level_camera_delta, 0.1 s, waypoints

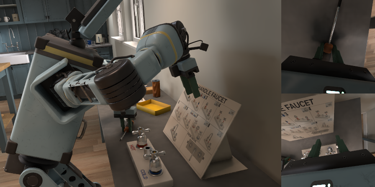R 159 254 813, 30 95 0, 26 -8 -96, 48. L -113 555 1201, 0 100 0, -97 0 26, 26. Base. Camera 570, -2 29 96, 100 7 0

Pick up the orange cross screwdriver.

R494498524511512509510 L502485499500500500474 B500500500
